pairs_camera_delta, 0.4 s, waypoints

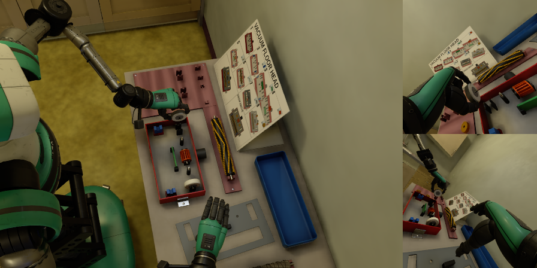R 21 247 1256, 11 -19 98, 20 -96 -21, 96, tips 15 -12 123, 21 106 124, 4 106 125, -13 107 122, -28 104 102. L -80 -67 1491, 30 38 88, -93 33 17, 32, tips 15 -14 125, 15 -78 125, 6 -45 62, -11 -42 56, -22 -42 51. Base. Camera 2171, 5 -47 -88

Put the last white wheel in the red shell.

R: position x=+0 y=+0 z=+0 thumb thumb_x=+0 thumb_y=+0 thumb_z=+0 index index_x=+0 index_y=+0 index_z=+0 ring ring_x=+0 ring_y=+0 ring_z=+0 little little_x=+0 little_y=+0 little_z=+0 | L: position x=-1 y=+21 z=+29 rotation rx=-0.6 ry=-2.1 rz=+1.0 grip=-16 thumb thumb_x=+1 thumb_y=-12 thumb_z=-1 index index_x=+1 index_y=+12 index_z=-1 middle middle_x=+0 middle_y=+1 middle_z=+0 ring ring_x=+0 ring_y=+0 ring_z=+0 little little_x=+0 little_y=+0 little_z=+0 | base forward=+0 left=+0 turn_left=+0.0
